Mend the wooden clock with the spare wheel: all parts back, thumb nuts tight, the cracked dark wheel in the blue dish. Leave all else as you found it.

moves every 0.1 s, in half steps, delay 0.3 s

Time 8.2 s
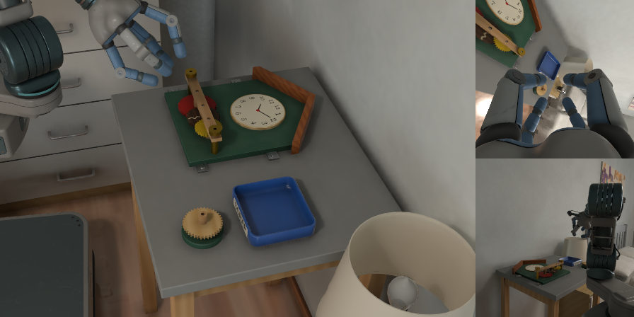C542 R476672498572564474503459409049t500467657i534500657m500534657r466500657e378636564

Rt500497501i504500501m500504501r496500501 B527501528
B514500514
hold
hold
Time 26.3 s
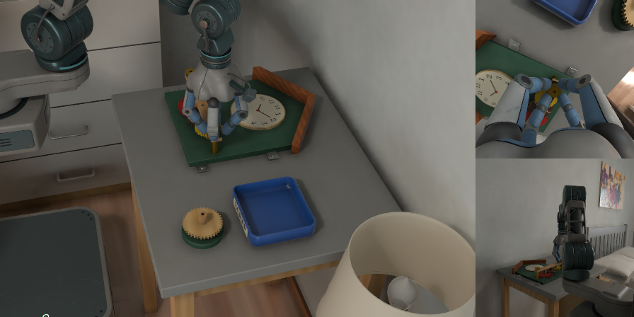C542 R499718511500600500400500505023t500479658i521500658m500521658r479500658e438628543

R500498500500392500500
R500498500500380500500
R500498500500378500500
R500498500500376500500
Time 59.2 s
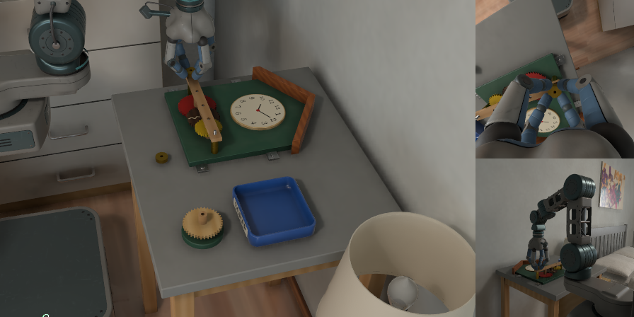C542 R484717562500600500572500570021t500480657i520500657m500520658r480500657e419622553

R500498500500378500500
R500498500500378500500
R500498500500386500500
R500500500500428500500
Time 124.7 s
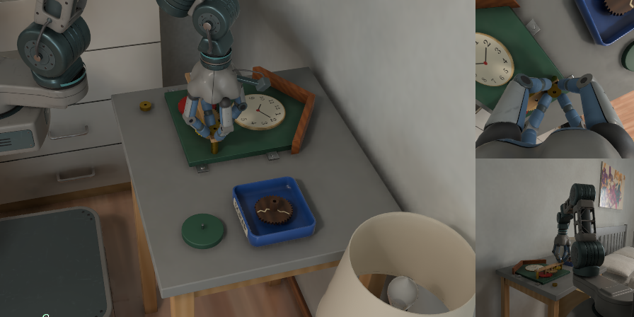C542 R499718511501600500409500458024t500478657i521500657m500521657r478500658e436625533

R499500499501388501500r499500500
R500500500500384500500i502500500m500502500r499500500
R500500500500384500500t500499500r499500500
R499500499500384500500m500502500
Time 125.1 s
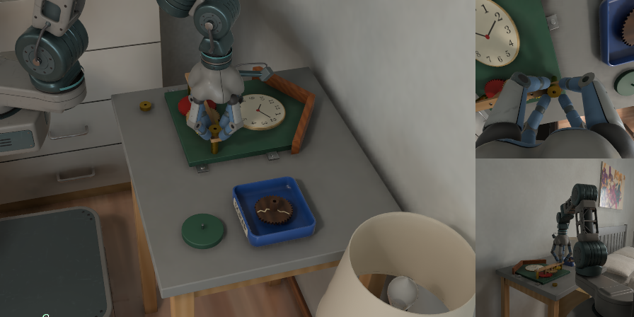C542 R499718511500600500438500422030t500475657i524500657m500524657r475500658e435625531

R500500500500384500500i501500500
R500500500500384500500
R500500500501384501500
R500500500501384501500
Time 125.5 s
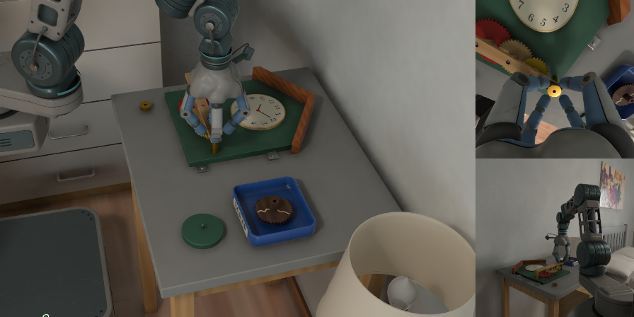C542 R499718511500600500518499402033t500474657i526500657m500526657r474500658e434625528

R500500500500384500500
R499500501500384500500
R499500501500384500500
R500500500500384500500
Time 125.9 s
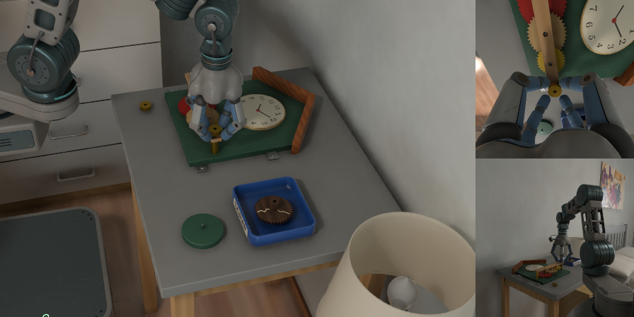C542 R499718511500600500586500449034t500474657i526500657m500526657r474500658e433626524

R500498500500386500500e495504479
R500498500500384500500
R500500500500384500500
R500500500500384500500
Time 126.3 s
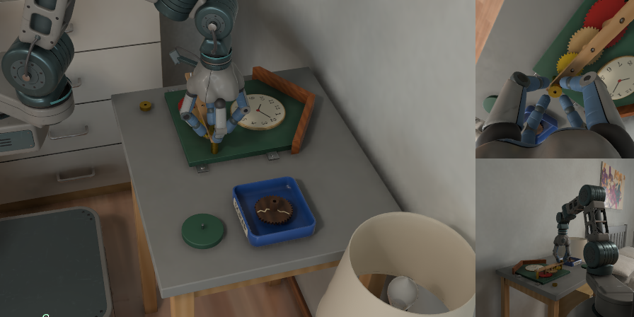C542 R499718511500600500595500531034t500474657i526500657m500526657r474500658e433626521

R500500500500384500500
R500500500500384500500
R500500500500384500500
R500500500500384500500
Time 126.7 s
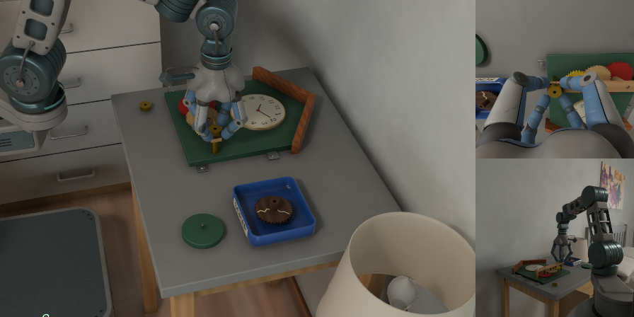C542 R499718511500600500540500592034t500474657i526500657m500526657r474500658e432627518

R500500500500384500500
R499500501500392500500t500504500i496500500m500496500r505500500
R499500501500424500500
R500500500500460500500t500504500r505500500
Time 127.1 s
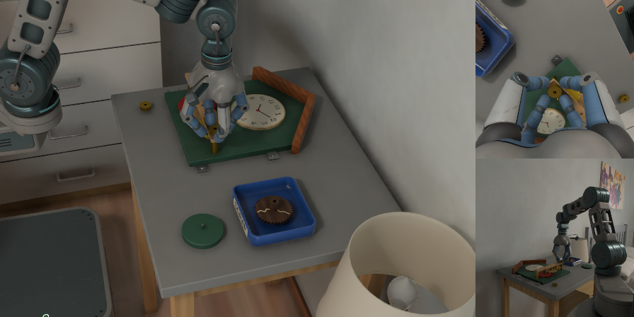C542 R499718511500600500457500590034t500474657i526500657m500526657r474500658e432627515

Rt500504500i496500500m500496500r505500500
R500500500501496499500t500505500i496500500m500496500r501500499
Rt500499500r500500499
R500500500500500500500t500502499i498500499m500498499r505500498
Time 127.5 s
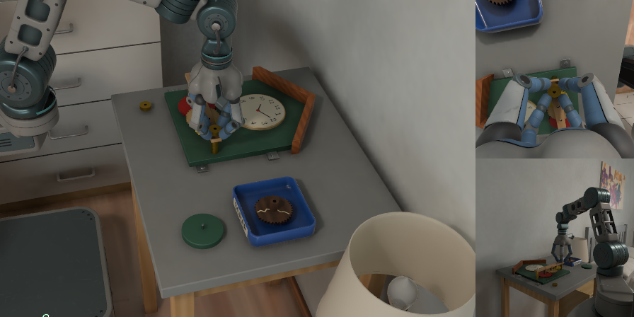C542 R499718511499600500420500561026t500478657i523500657m500523657r478500658e431628514

R500500500t500507497i492500496m500491496r513500495
Rt500510495i488500494m500488494r516500493
R500500500500526500500t500513494i482500491m500482491r521500490
R499498501500570500500t500516492i477500487m500477487r526500486
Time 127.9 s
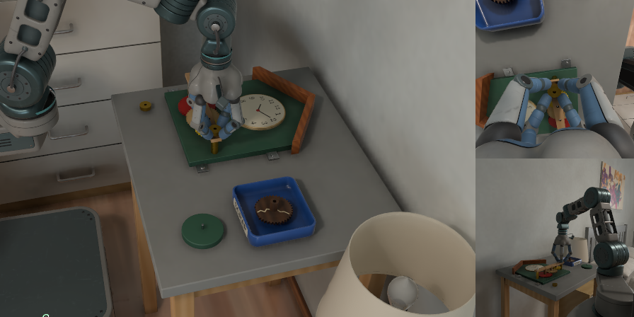C542 R499718511500600500420500560024t500479658i521500657m500521657r479500657e431628514

R499498501500600500500t500517491i475500485m500475485r528500484
R499498501500610500500t500519489i472500482m500472482r530500481
R499498501500612500500t500521488i469500480m500470480r533500479
R499498501500612500500t500522487i469500479m500469479r534500477e500498506
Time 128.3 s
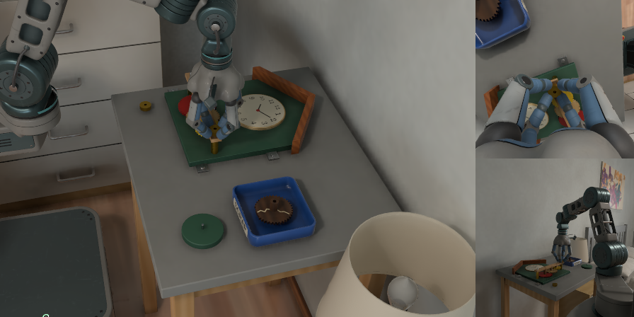C542 R499718511500600500444500583020t500480657i520500657m500519657r481500657e431628515

R499498501500612500500
R499498501500612500500
R499498501501612501500
R499498501501612501500
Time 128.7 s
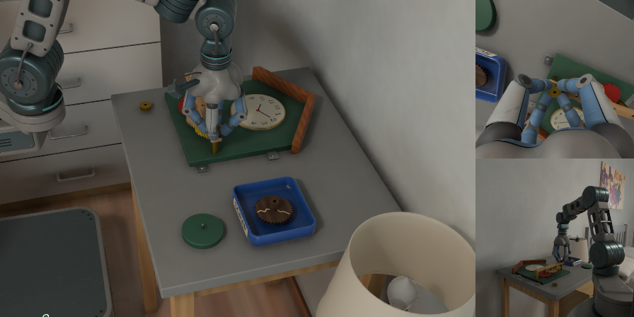C542 R499718511500600500522500598020t500481656i519500656m500519656r481500657e431627517

R499498501500612500500
R499498501499612501500
R500498503501612501500
R501498501501612501500
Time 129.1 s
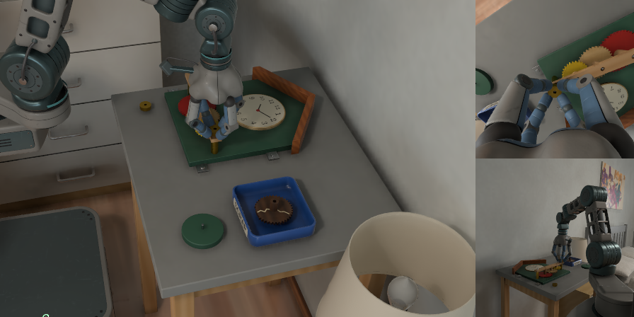C542 R499718511500600500581499559020t500481656i519500656m500519656r481500657e432626519

R501496501500612500500
R501496501500612500500
R500498500500598500500e500498508
R500496500500574500500
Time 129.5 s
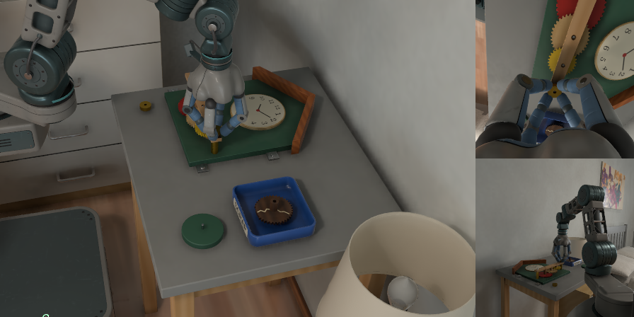C542 R499718511500600500596500471020t500481656i519500656m500519656r481500657e433626522

R500496500500556500500
R501496501500550500500
R501496501500550497500t500516492i476500486m499475485r527500484
R500496500500550497500t500514493i478500488m499477487r525500486
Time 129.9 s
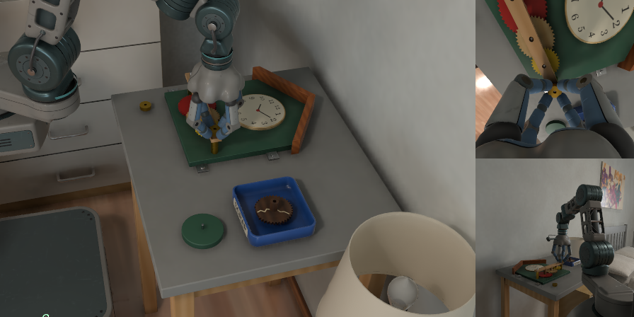C542 R499718511499600500559500420020t500481656i519500656m500519656r481500657e434626525

R500496500500550500500t500517491i475500485m499474484r528500483
R501498501500548500500t500518490i473500483m499473483r530500482
R501498501500548500500t500519489i471500482m499471481r531500480
R500496500500550500500t500521488i469500480m499468479r534500478
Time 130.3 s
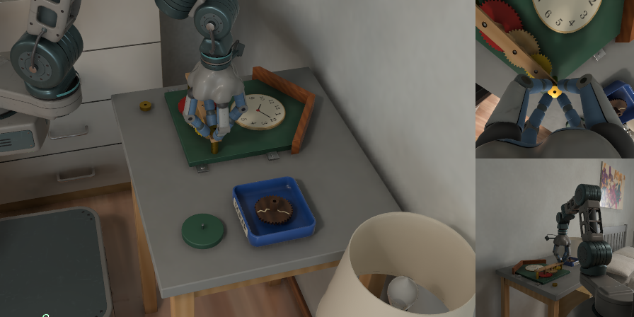C542 R499718511500600500527500404020t500481657i520500656m500519656r481500657e434625527

R500496500500544500500m499468479
R500496500499530499500m499468479
R500498500500520500500i469500479
R500498500500518500500
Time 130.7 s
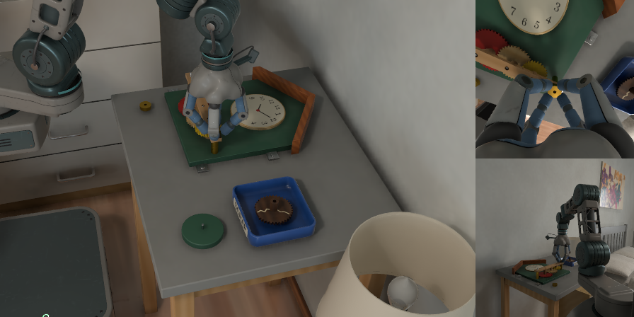C542 R499718511499600500491500400020t500481656i519500656m500519656r481500657e435626528

R500496500501518499500
R500496500501518499500
R500500500500494500500
hold
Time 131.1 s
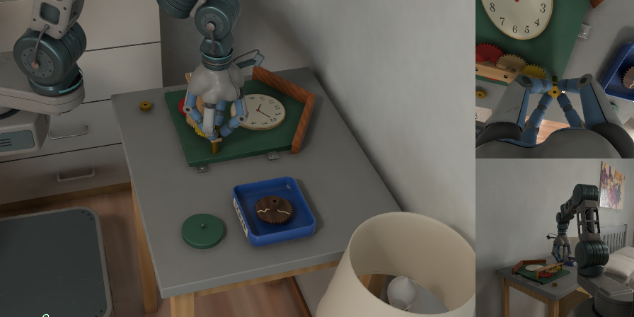C542 R499718511500600500476500403020t500481656i519500656m500519656r481500657e435626529

hold
hold
hold
R500498500t500511495i483500492m500483491r518500491
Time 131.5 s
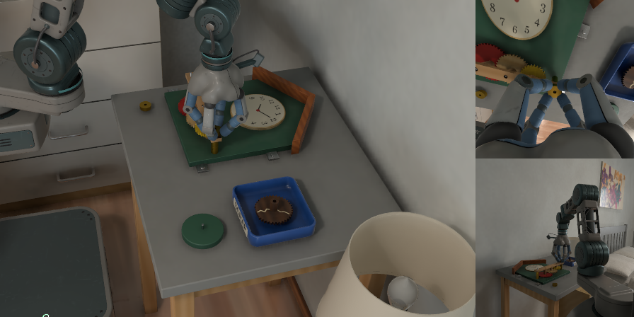C542 R499718511500600500478500403020t500481656i519500656m500519656r481500657e435626529

R500496500t500501500i499500500m500501500r499500500
Rt500498500i502500500m500502500r498500500
Rt500496500i504500500m500504500r496500500
Rt500494499i507500499m500506499r493500499
Rt500493500i507500500m500506500r493500499
Rt500496501i504500501r495500500
R499490501500488500500t500497501i503500501m500503501r497500500
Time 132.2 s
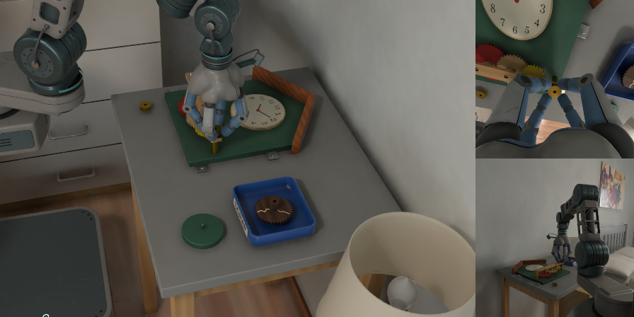C542 R499718511500600500477500403026t500478657i522500657m500522657r478500658e435625529

R499472501500466500500m500502501
R493462507500442500500
R480464519500422500500
R462474536500406500500
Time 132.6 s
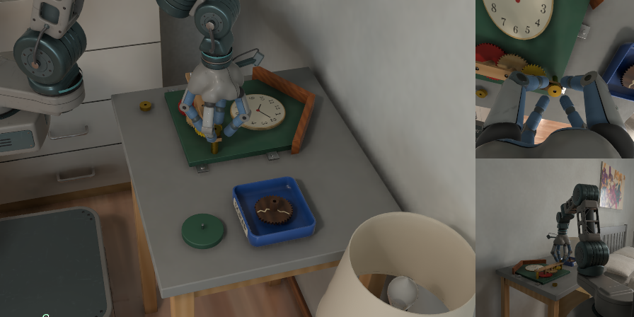C542 R499717511500600500480500402037t500472657i528500657m500528657r471500657e434625529

R447488552500398500500
R438496560499396501500
R436500561499394501500
R436500564501394501500e433498493
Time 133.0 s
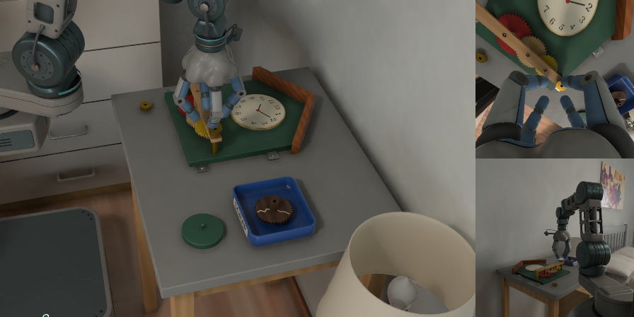C542 R495710515500600500534500406039t500471658i529500657m500529657r470500657e427624530

R438500562501394501500
R436500561500394503500
R435500563500394503500
R442502558501396501500
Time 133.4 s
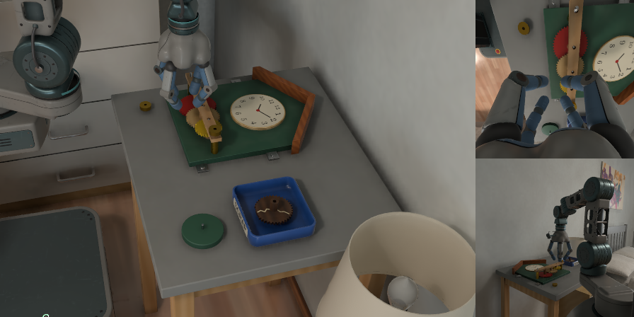C542 R482710528501600499590499456039t500471658i529500657m500529658r470500657e412622531

R450504549501396501500
R457516545500394503500
R461534540500394503500
R470550530501400501500e512498475
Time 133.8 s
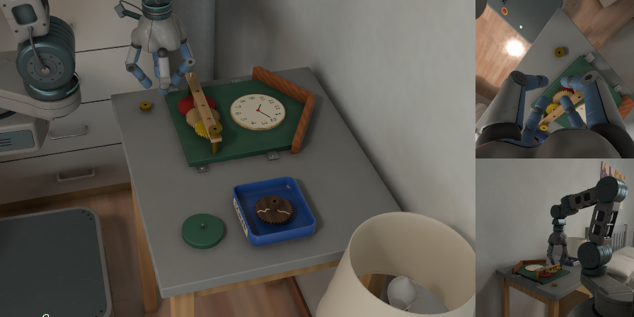C542 R468710541501600500595499532039t500471658i529500657m500529658r470500657e400624527

R481560518501408501500e531490474
R490558508500422500500e541488478
R497544503500442500500e538490485
R500526500501466499500e522494493
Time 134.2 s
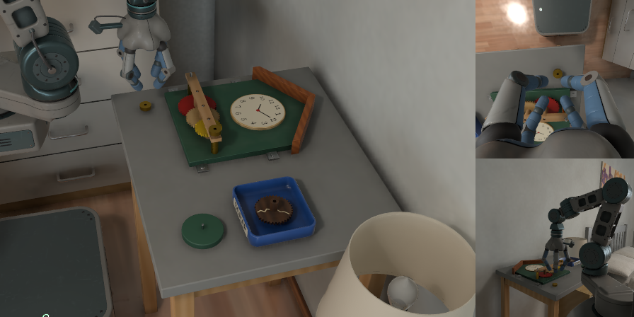C542 R460716549500600500546500589039t500471658i529500657m500529658r470500657e398624522

R500510500503486500500e508498497
hold
R500500500
hold
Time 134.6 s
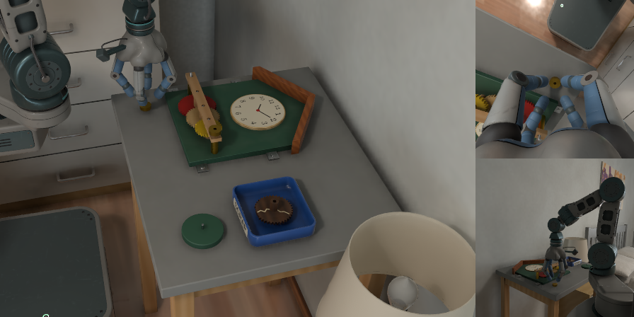C542 R459726550500600500504500600039t500471658i529500657m500529658r470500657e406622519

R500502500i499500500m500499500
R499516499t500504499i495500498m500495498r505500499
R499532499t500502500i498500500m500498500r503500500
R500534500t500504498i495500498m500495498r505500498e526500504
R500528500t500504501i497500501m500497501r503500501e523502502
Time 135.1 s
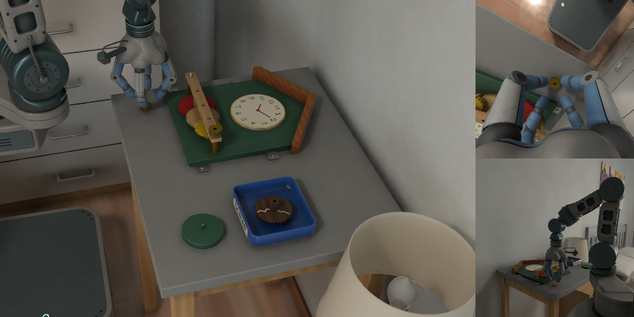C542 R459726550500600501502499600039t500471658i529500657m500529658r470500657e406622519

R500516497t500504501i497500501m500497501r503500501e513502501
R500508500t500503501i498500501m500498501r502500501e506500500
Rt500505500i496500500m500496500r504500500e501500499
Rt500506500i495500500m500495500r505500500
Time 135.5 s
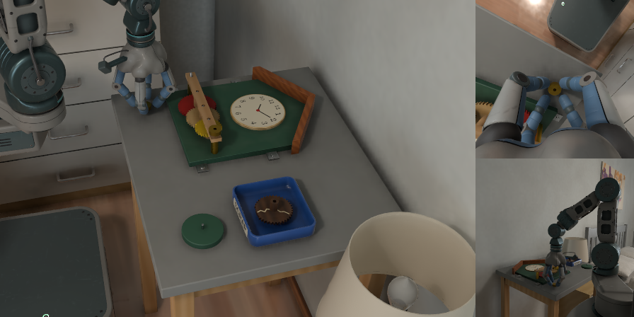C542 R459733550500600500503500600031t500475657i525500656m500524656r475500656e411622520

Rt500506500i495500500m500495500
Rt500502499i498500499m500497499r502500499
Rt500506496i492500496m500491495r508500496
Rt500509494i487500493m500485492r513500493
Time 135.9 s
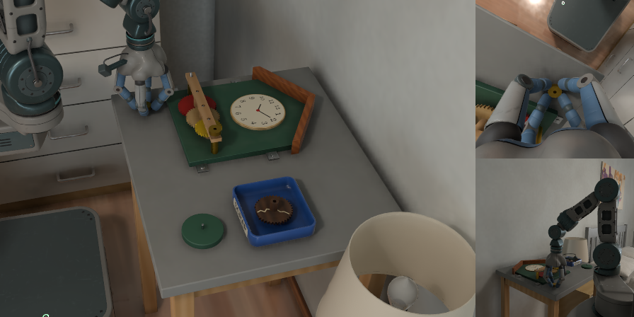C542 R459734550500600501502499600024t500479658i522500658m500522658r478500657e411622520

Rt500511494i485500492m500484491r515500492
Rt500510495m500484492r514500493
Ri486500493
hold
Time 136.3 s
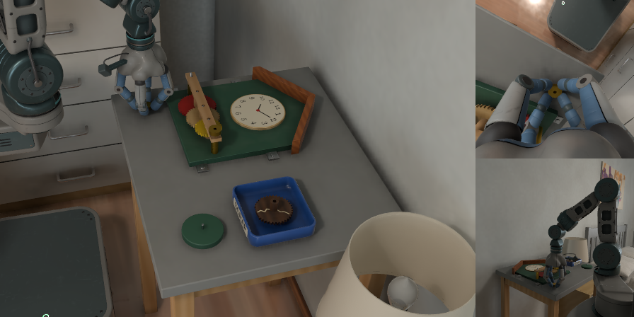C542 R459734550500600501502499600022t500481657i520500657m500521657r480500657e411622520

hold
R500476500500480500500
R501452501500458500500
R506428503500436500500
R512418505500418500500
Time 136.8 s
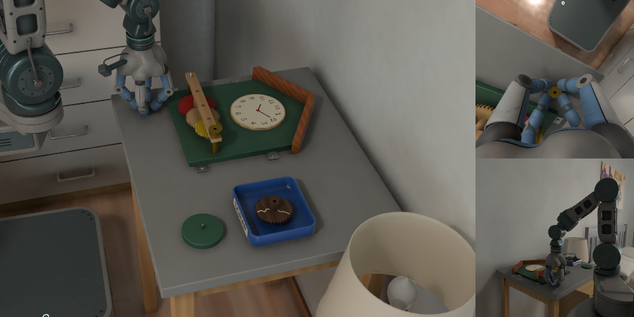C542 R459734550500600501503499600021t500481657i520500657m500521657r480500657e411622520

R529424513500406500500
R548440522499400499500
R571464532499398499500
R584484539499400501500
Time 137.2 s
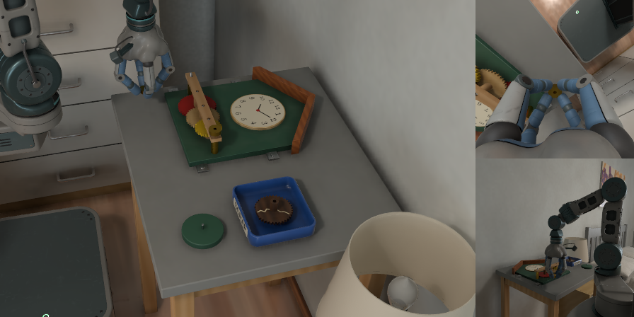C542 R460720551500600501460499592021t500481657i520500657m500521657r480500657e405622516

R584496536499410501500
R574504532501422499500
R548512522501442499500e545514519
R526520513500460497500
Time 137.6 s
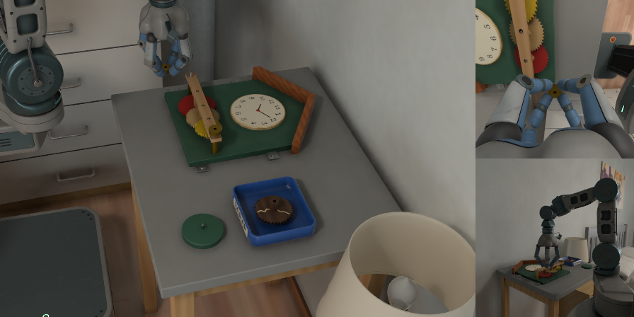C542 R473711556499600500409499542021t500481657i520500657m500521657r480500657e414623522

R509516505500480497500
R501506501
hold
hold
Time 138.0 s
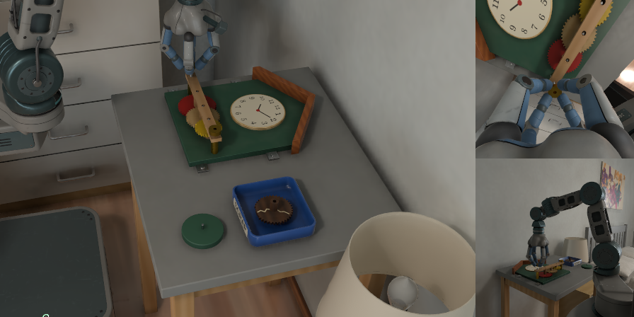C542 R484714561499600500400499498021t500481657i520500657m500521657r480500657e425625528

hold
hold
R500502500
R500504500
R500506500
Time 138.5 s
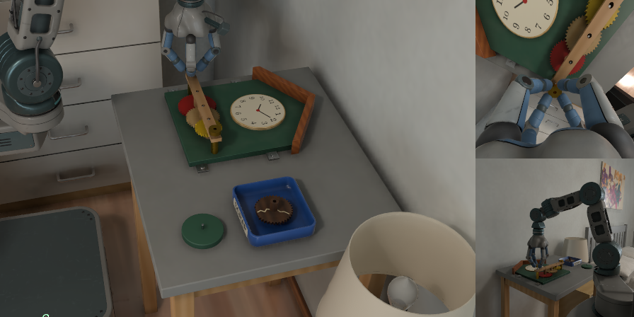C542 R484715562500600500400500495021t500481657i520500657m500521657r480500657e425626528

R500506500
R500504500
R500504500
R500506500
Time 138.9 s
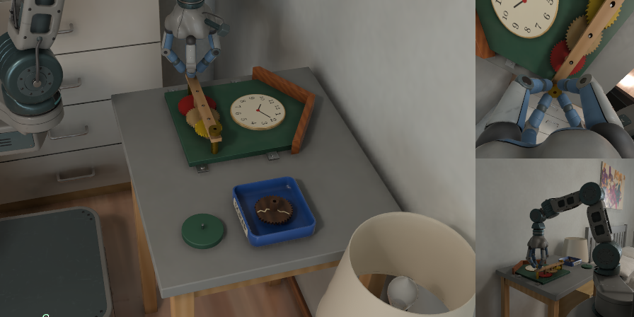C542 R484716562500600500400500495021t500481657i520500657m500521657r480500657e425626528

R500508500
R500508500
R500506500
R500506500
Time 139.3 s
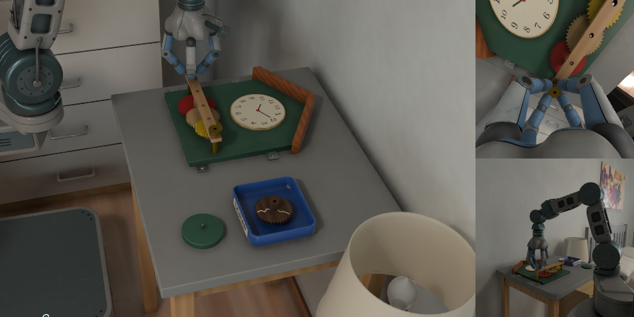C542 R484717562500600500400500495021t500481657i520500657m500521657r480500657e426626528

hold
R500500500
Rt500509496
hold
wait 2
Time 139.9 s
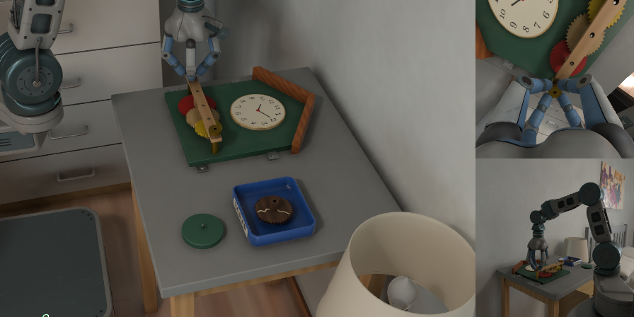C542 R484717562500600500400500495021t500481657i520500657m500521657r480500657e426626528

hold
R500500500500548500500i485501492m500483491r515501492
R500500500500598500500t500511496i483501492m500482491r516501492
R500500500500618500500t500511495i483501491
R500500500500620500500
R500502500500622500500
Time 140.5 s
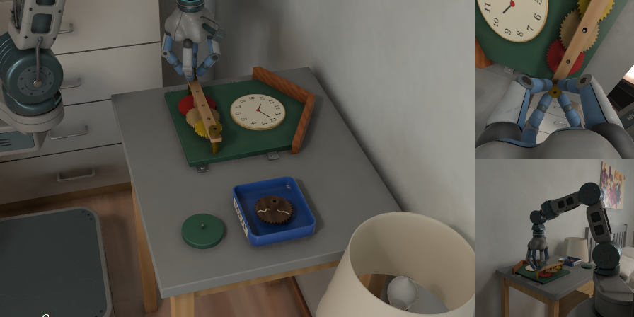C542 R484717562500600500402500518021t500481657i520500657m500520657r480500657e426626529

R500500500500622500500
R500500500500620500500
R500502500500620500500
R500500500500622500500
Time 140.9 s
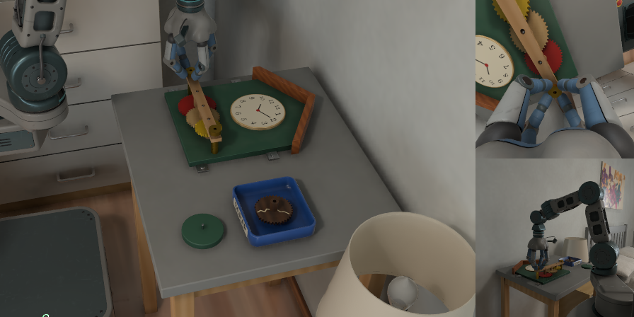C542 R484718561500600500452500588021t500481657i520500657m500520657r480500657e426625529

R500500500500622500500
R500502500500620500500e500500500
R500500500500620500500
R500500500500620500500
